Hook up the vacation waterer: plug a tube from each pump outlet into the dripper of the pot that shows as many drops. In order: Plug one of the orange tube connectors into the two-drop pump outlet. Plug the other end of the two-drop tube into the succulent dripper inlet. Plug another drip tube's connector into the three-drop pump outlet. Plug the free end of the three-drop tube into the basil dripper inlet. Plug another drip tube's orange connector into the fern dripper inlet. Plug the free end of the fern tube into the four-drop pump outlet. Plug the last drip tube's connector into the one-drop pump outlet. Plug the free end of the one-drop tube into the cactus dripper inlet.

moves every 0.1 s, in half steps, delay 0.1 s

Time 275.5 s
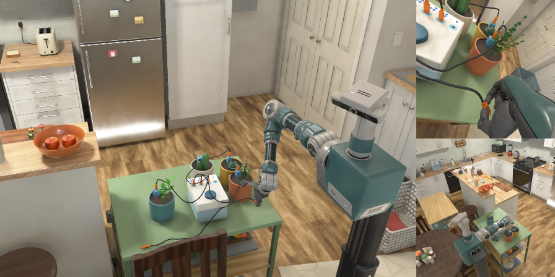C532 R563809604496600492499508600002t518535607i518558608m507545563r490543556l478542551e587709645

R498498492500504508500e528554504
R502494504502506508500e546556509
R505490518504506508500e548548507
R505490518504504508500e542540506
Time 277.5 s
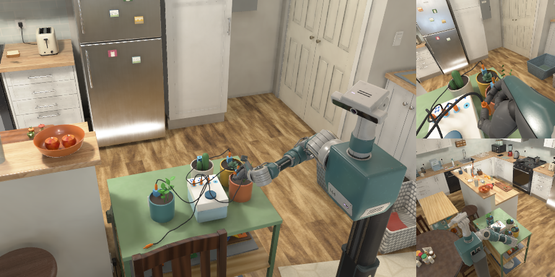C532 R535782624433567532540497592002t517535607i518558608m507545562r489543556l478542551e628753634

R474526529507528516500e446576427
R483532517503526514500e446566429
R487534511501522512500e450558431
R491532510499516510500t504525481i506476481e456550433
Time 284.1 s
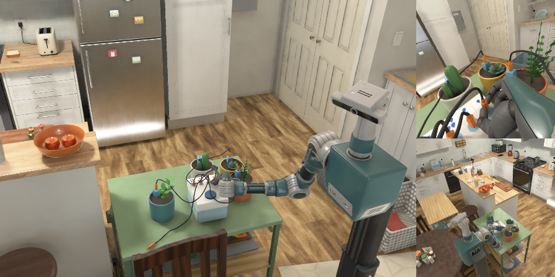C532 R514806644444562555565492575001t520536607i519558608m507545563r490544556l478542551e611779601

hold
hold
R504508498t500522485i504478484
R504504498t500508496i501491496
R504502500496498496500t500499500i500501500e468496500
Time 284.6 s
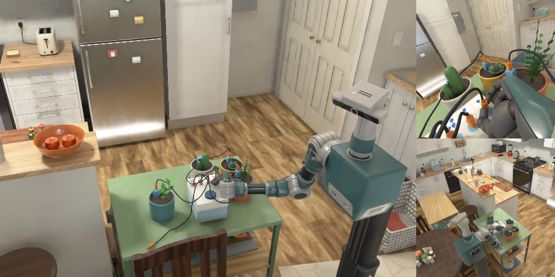C532 R515806644443561555565493575001t520536607i519558608m507545563r490544556l478542551e612779600

R504500500492496492500
R506498498485494485500t500498500i500502500
R506494500479492479500t500497500i500503500
R504492500477490477500t500495500i500505500m500499502r500499501l500499501
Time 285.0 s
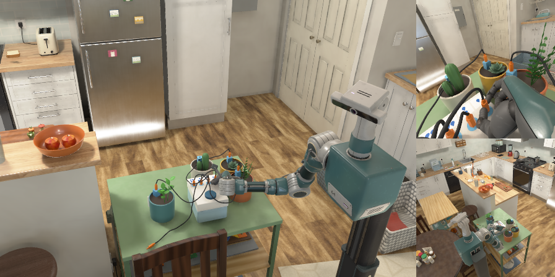C532 R515806644446568550563493577003t520534607i519560608m507545563r490544556l478542551e612778602

R504490498477490477500t499496500i499504500m500499505r500500503
R504488498477490475500t498498500m500498507r500499504l501498505
R504488500477488473500m500499507r500498507l501499504e443482515
R504488500477488473500m500500506l501498504e441480517
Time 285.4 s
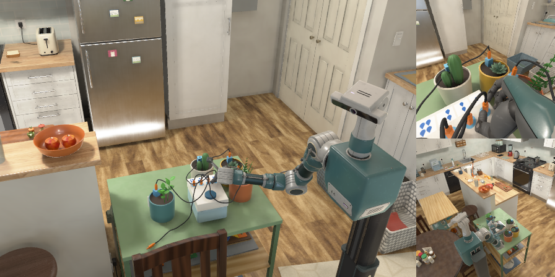C532 R515804644457584533556496583009t519530607i518564608m507544567r490543559l478540553e609776605

R504488500479490473500r500499502l500500504e437480513
R504488498479490473500m500500503r500500502l500500504
R504488498481490475500
R504492500489492485500
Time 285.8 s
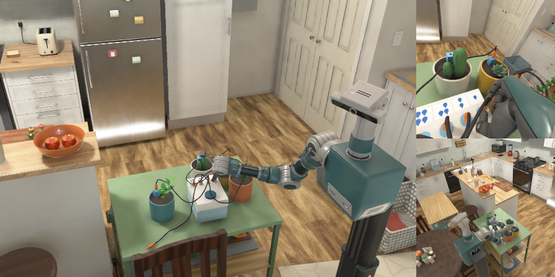C532 R516802643476596514547499588009t518530607i518564608m507543574r490541564l478539559e601772611

Rr500499501
R506500498r500499501
hold
R504502498500502500500t500503500i501497500
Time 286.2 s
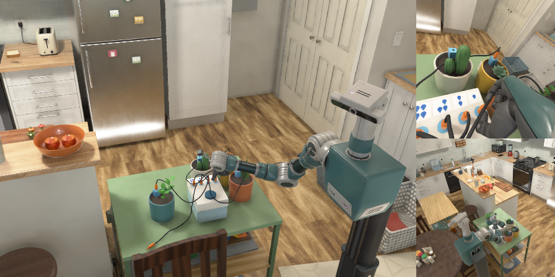C532 R516801643480597510545500589009t518530607i518564608m507543574r490540566l479539560e601771611

R502502498t500505500i501494500
R500502498
Ri500494500
Ri500494500
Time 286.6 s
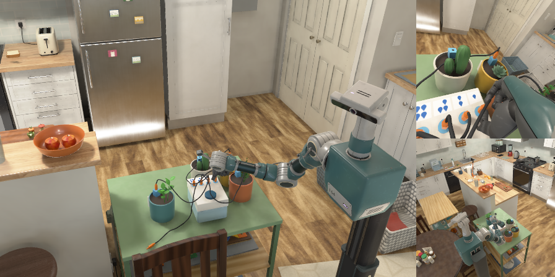C532 R516801643480597511546500589002t518534607i519559608m507543574r490540566l479539560e600771611

Rt500501500i501494500
Rt500502500i501494499
R506504498t500499499i500498499
R504510498t500507496i501492495m500501498r500500499l500500499
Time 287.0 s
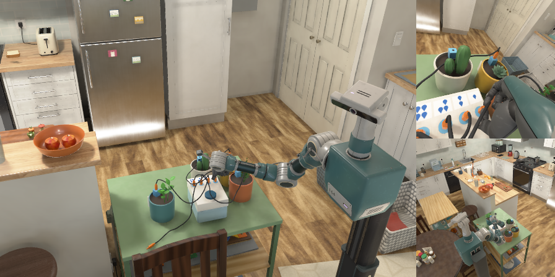C532 R516801643480597511546499589000t518535607i519554609m507543574r490540566l479539560e600771611

R504516498t501515491i503486490m500500497r500500497l501500497
R504520498t502520489i504482487m500500497
R504524498m500500497r500500497
R504530498m500500497r500500497l501500498
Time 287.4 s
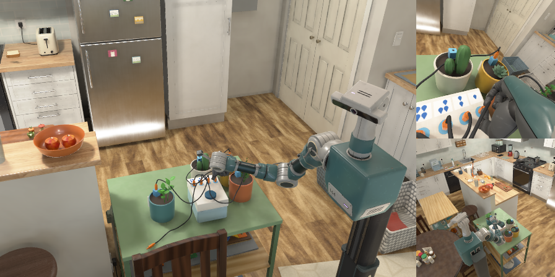C532 R516802643479597511546499589000t518535606i519554608m507543571r490540563l479539557e600771611

R504532496t502519489m500500497l500500498
R504534496m500500497r500500497l500500498
R504536496m500500497r500500497l500500498
R504538496
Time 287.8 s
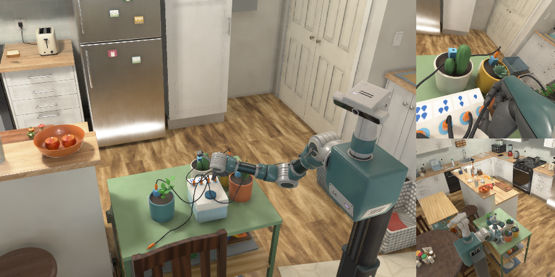C532 R515802644479597512546499589000t518535605i519554607m507543568r490540560l479539555e600771610

R506538496m500500497r500501498l500501498
R506540496
hold
Rm500501498r499501499l500501498
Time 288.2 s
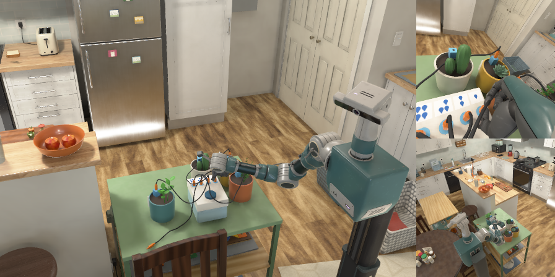C532 R515803643478597512546499589000t518535604i519554606m507544563r490541557l478541552e600771610

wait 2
R506528498i504481490r500501499l500501499
R506516498
R508516498
hold
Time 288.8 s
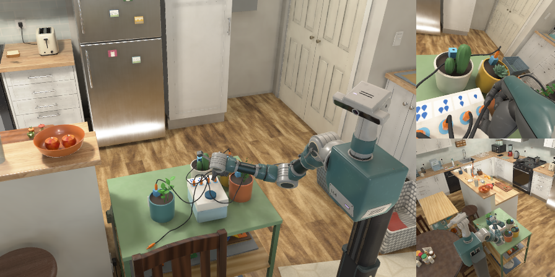C532 R515802644480597511546499589000t518535605i519554607m507545563r490542556l478542551e600772610

R508524496
R508532496
R508540494
R506546496
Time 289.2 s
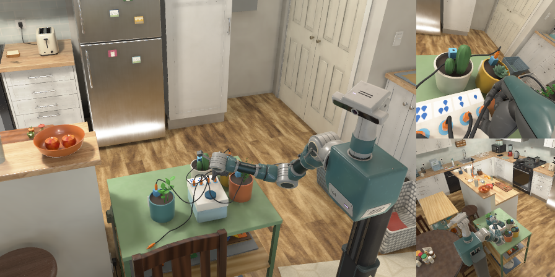C532 R516802644479597512546499589000t518535605i519554607m507545563r490542556l478542550e600772610

R504544496
hold
hold
hold
R506518496t502516492i504483490m500500501l500500501
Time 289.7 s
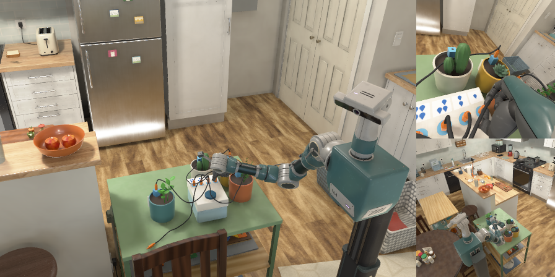C532 R516804644479597512546499589000t518535604i519554607m507545563r490542556l478542550e600772610

R508502496t500507497i501494496m500499505r500498502l501499503
R508496496t500497502i499507500m500499506r500499505l501497507
R508490496t499493501i498511500m500498507r500498509l501497506
R510478497t499491502i498513501m499500507l500499506
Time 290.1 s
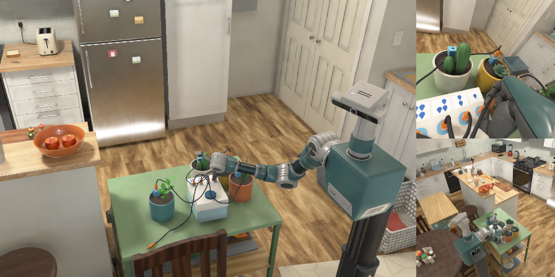C532 R516803644480597511546500589000t518535605i519557607m507543568r490541560l479540555e600772610

R512470497t500494501i499507501
R510464497t500498500m500501503l500500502e464484504
R508460496i500499500
R506456496m500500501
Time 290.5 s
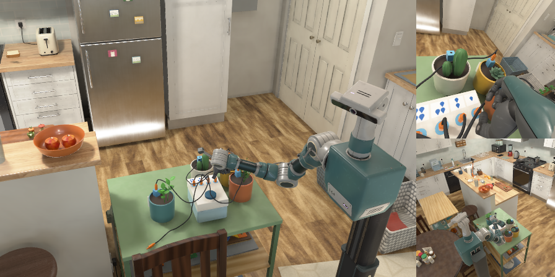C532 R517797643480597511546499589012t517528607i517567608m506543573r490540565l478539559e600771612

R506458496
R508474496
R506492498
hold
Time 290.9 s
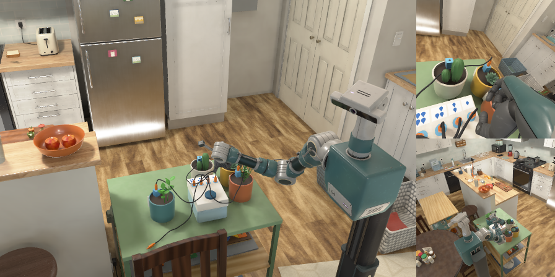C532 R518788643480597511546500589012t517528606i517566608m506543574r490540566l478539560e599769613

hold
R507484486500494500500e457524440
R514462471500488502500e447540403
R519444449500484504500e444536389
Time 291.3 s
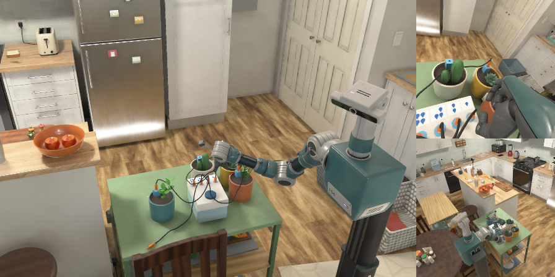C532 R518785642480597510543500590012t517528606i517566608m506543574r490540566l478539560e597774604

R522434437502480504500e442526387
R522440423502474504500e452518391
R521452409502470504500e465512400
R520464399502468504500e479508411
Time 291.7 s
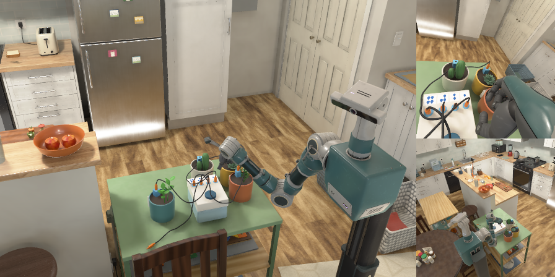C532 R522772627475597507527500596012t517528606i517566608m506543574r490540566l478539560e592781581

R516474395500468504500e490506423
R504482396500466506500e493502440
R492488397500464506500e495500454
R477496405500462506500e488498463
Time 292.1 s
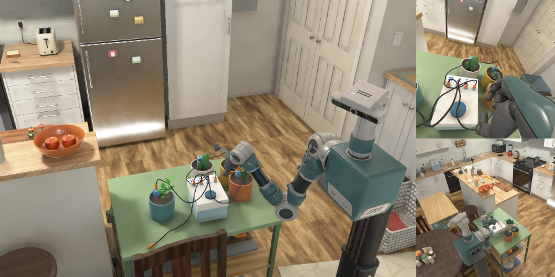C532 R524767606471596502506500600012t517528606i517566608m506543574r490540566l478539560e595783571

R461502414498462506500e482494469
R446508421498462506500e473492474
R436512428498462506500e467490478
R426518434496462506500e461488482
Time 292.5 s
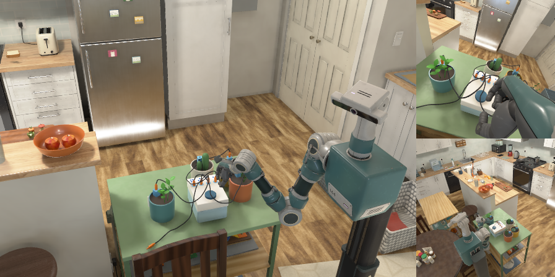C532 R513767584468594492474499596012t517528606i517566608m506543574r490540566l478539560e594783564

R417522441496462506500e456484494
R411526449496464508500e448480529
R406530459496468506500e441476557
R405534473496472506500e435470544
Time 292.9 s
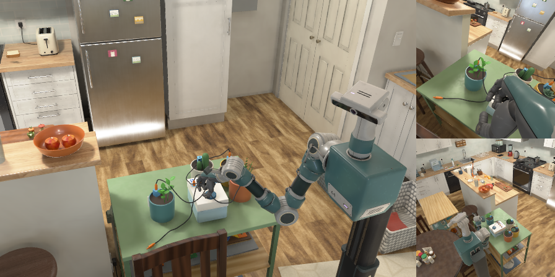C532 R493772571469593481448500585012t517528606i517566608m506543574r490540566l478539560e588780570

R403538483496474506500
R403542487498476504500
R402542493498478504500
R404542499496480504500
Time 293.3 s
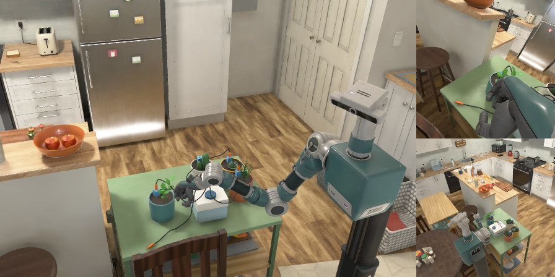C532 R471780566472592473432501573012t517528606i517566608m506543574r490540566l478539560e578775574

R410540503496482504500
R426534504498486504500
R446526505498490504500
R474514503
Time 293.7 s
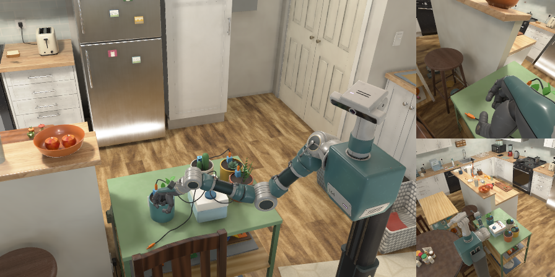C532 R454788566474591468423501564012t517528606i517566608m506543574r490540566l478539560e569770574

R496502504
R504500502
hold
Re470476496
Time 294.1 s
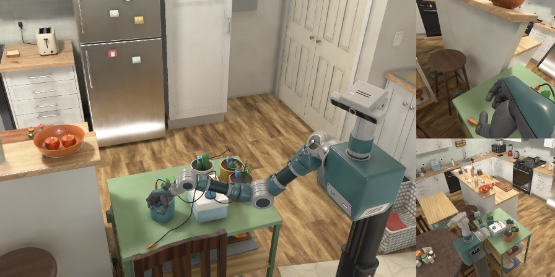C532 R450789566474591467422501563012t517528606i517566608m506543574r490540566l478539560e567768574

Re469470520
Re468464540
R506498504e465460546
R506498504e464456542
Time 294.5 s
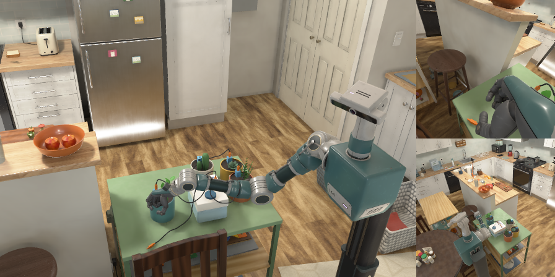C532 R449789566474591467422500563012t517528606i517566608m506543574r490540566l478539560e567766582

Re462452534
Re460450528
Re461450524
Re459448516
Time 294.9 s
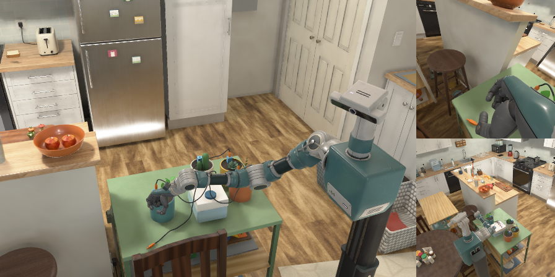C532 R450789566474591467422500563012t517528606i517566608m506543574r490540566l478539560e565759596

Re459448510
Re460450504
Re460452496
Re461454490
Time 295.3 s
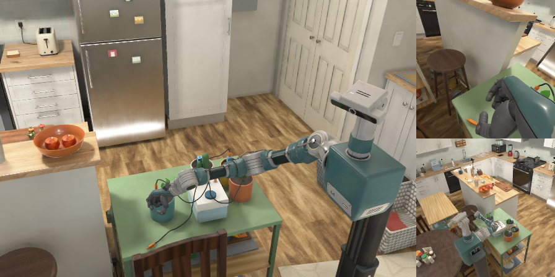C532 R450790566474591467422501563012t517528606i517566608m506543574r490540566l478539560e561746608

R504498500e459456486
Re459460480
Re461462476
Re462464472
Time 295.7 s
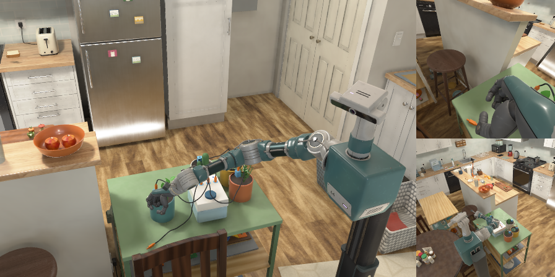C532 R449790566474591467422501563012t517528606i517566608m506543574r490540566l478539560e557736613

R506498500e466476468
Re470494462
hold
hold
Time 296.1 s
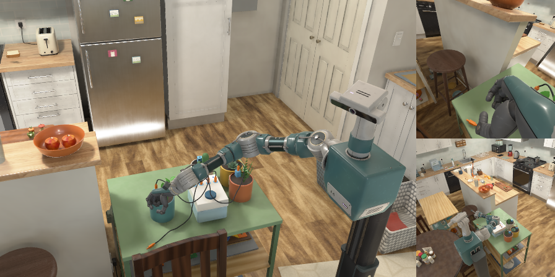C532 R449789566474590466422501563012t517528606i517566608m506543574r490540566l478539560e556731614

hold
R506510498e476522459
R506524500e476536459
R506536500e476550459
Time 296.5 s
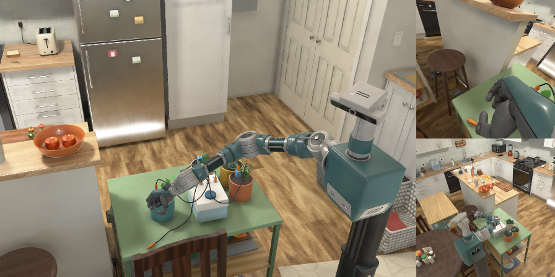C532 R450792566474591466422501563012t517528606i517566608m506543574r490540566l478539560e556733614

R506546498e476556457
R506552498e476558455
R506546498e478554457
R506536500e478550459
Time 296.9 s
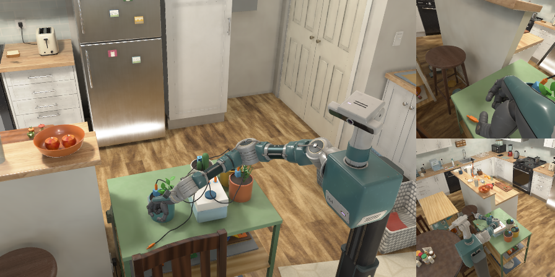C532 R450802566474591466422501563012t517528606i517566608m506543574r490540566l478539560e556743614

R504532500e476546461
R504538500e476550461
R504542500e478554461
R506544500e478556461
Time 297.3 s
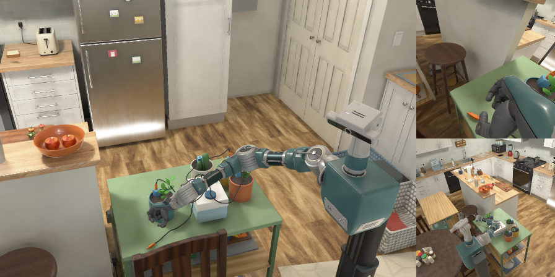C532 R449811566474591466422501563012t517528606i517566608m506543574r490540566l478539560e556751614

R506542500e478556461
R506542500e478554461
R506538500e478552461
R506528500e478546465
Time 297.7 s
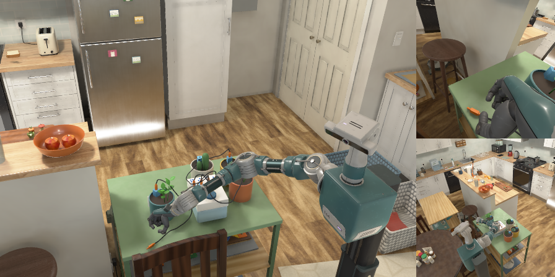C532 R450819566474591466422501563012t517528606i517566608m506543574r490540566l478539560e556758614

R506514498e478534465
hold
hold
hold
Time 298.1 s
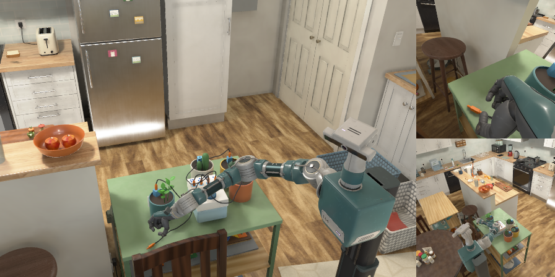C532 R450822566474591466422501563012t517528606i517566608m506543574r490540566l478539560e556763614

hold
R504506500
R498522500502506502500
R492540498502510502500
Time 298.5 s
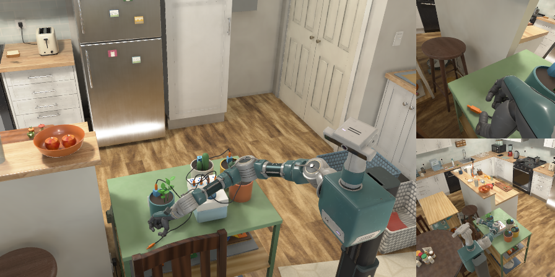C532 R449823566473591467423500564012t517528606i517566608m506543574r490540566l478539560e555764613

R490548495500510500500
R490548495500510500500
R494542498502510500500
R498538498502508502500
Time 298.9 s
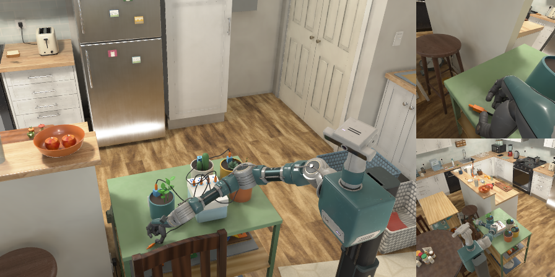C532 R446834566471591470428500569012t517528606i517566608m506543574r490540566l478539560e553770605

R502532500500504502500
R504528500
R506522500
R506516500
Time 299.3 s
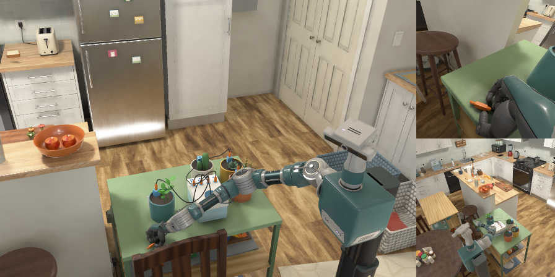C532 R445840566470591470429500571012t517528606i517566608m506543574r490540566l478539560e553772602

R506508500
hold
hold
Rt500505500i501495500
hold
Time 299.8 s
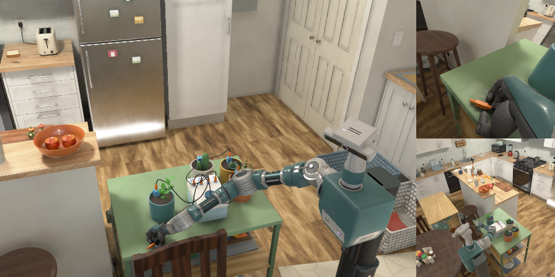C532 R445841566470591470429499571012t518528606i517566608m506543574r490540566l478539560e553773602

hold
R506502498i500495500
Ri500495500
Rt499502500i500495500
